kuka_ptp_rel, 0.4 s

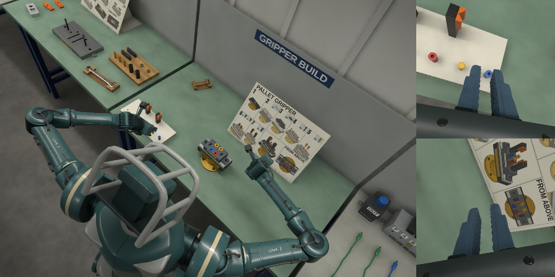R joints 94 59 -96 117 53 -68 1, 541 -244 176, 66 -2 -75, 68 -41 61, 14. L joints 109 69 -124 119 -120 42 53, 503 269 118, 59 -19 -78, -22 -97 7, 14. Torso joints 461. Base. Camera -185 -212 1253, 55 17 -82, 44 -89 11

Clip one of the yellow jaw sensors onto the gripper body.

R: PTP_REL {A1 0.00, A2 -0.04, A3 0.01, A4 0.04, A5 -0.03, A6 -0.07, A7 0.06}
L: PTP_REL {A1 -7.68, A2 5.26, A3 -1.10, A4 -1.33, A5 -16.06, A6 -11.05, A7 -0.06}
